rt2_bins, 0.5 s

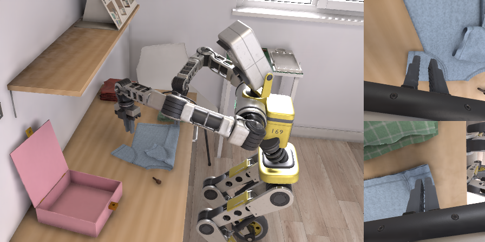R 370 -127 39, 0 0 -100, -100 -7 0, 4. L 551 63 89, -11 0 -99, -88 47 9, 16. Base. Camera 175 1403 1002, 9 -85 -53, -99 -15 6

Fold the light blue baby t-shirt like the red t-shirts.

0 137 128 135 128 128 128 183 131 131 127 128 125 130 176 128 128 128
